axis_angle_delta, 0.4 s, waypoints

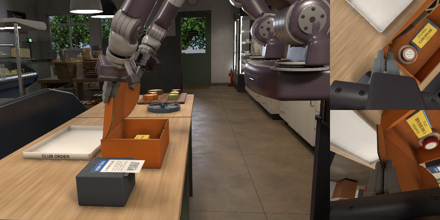R 555 -144 220, 40 40 -83, -83 54 -14, 6. L 556 138 219, 40 -40 -83, -83 -54 -14, 6. Base. Camera 299 949 351, 12 -97 -21, -99 -11 -3

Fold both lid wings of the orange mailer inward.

right position: -2.0 0.8 -0.6; rotation: 0.16 -0.17 -0.97 19.7; gripper: 0.0
left position: -2.0 -0.8 -0.6; rotation: -0.16 -0.18 0.97 19.8; gripper: 0.0
base: 0.0 0.0 0.0
